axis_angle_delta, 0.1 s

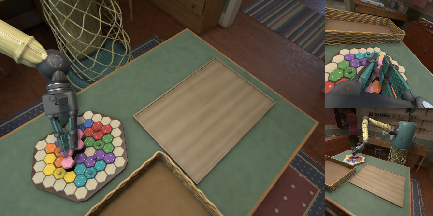R 802 -602 91, 71 -47 -52, -55 -83 0, 13. Camera 1124 -614 676, -31 43 -85, 74 67 7

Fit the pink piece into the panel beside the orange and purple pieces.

position: 0.0 -0.1 -0.3; rotation: -0.89 0.33 0.33 0.1; gripper: 0.8
